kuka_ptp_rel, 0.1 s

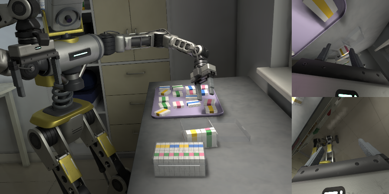R joints -6 113 33 114 -58 102 -144, 316 -342 308, 0 0 -100, 0 -100 0, 110. L joints 84 66 -93 89 -60 49 80, 532 274 106, 36 -58 -73, 84 -13 52, 58. Torso joints 366. Base. Camera 1012 -796 518, -56 76 -33, 82 57 -8

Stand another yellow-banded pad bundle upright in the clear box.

R: PTP_REL {A1 -0.15, A2 -0.47, A3 -0.32, A4 0.54, A5 -0.52, A6 -0.37, A7 0.16}
L: PTP_REL {A1 -0.40, A2 0.42, A3 -0.81, A4 -0.98, A5 1.56, A6 -0.27, A7 1.62}
SET_torso({t1 4.2})
